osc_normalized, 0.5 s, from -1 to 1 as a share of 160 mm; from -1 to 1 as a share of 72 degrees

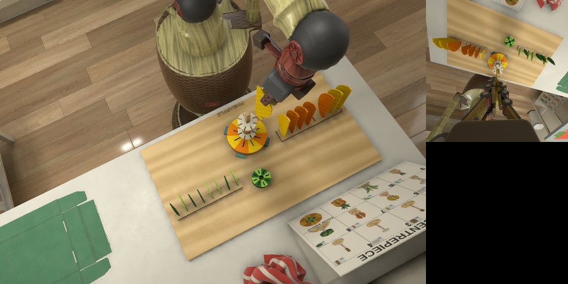R 449 140 357, -20 -15 -97, 63 -78 -1, 2. Camera 780 29 1028, -34 -4 -94, 12 99 -8

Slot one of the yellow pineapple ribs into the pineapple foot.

[0.053, -0.108, -0.236, 0.000, -0.002, -0.230, 1.00]
